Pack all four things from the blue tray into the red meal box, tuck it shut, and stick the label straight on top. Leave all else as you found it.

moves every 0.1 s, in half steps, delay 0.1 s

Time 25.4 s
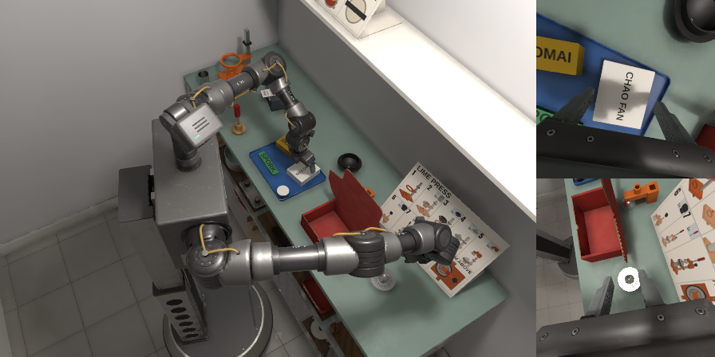C555 R606822403476587543588500548039e555742361 L535866525520596517565500424091e497759554

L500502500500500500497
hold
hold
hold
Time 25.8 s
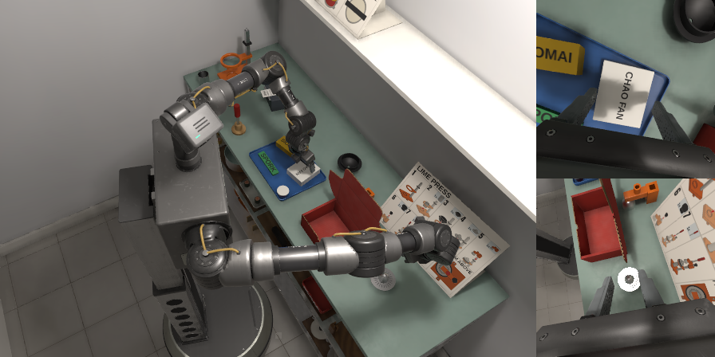C555 R606822403476587543588500548039e555742361 L536866526520596517565500424088e497759554

L498498499500500500522
L500500500
hold
hold
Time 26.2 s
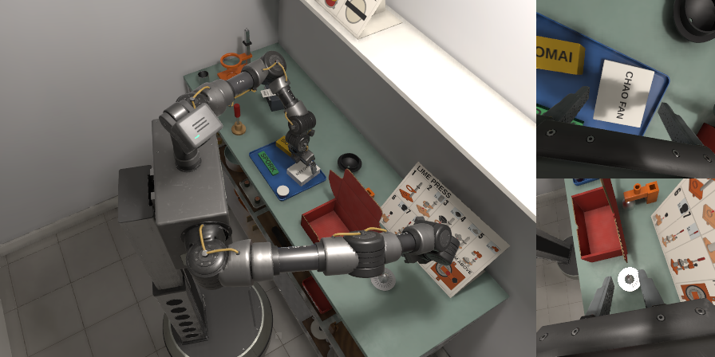C555 R606822403476587543588500548039e555742361 L536866526520596517565500424110e497759554

L498504499
L497526501
L495550504
L495562504
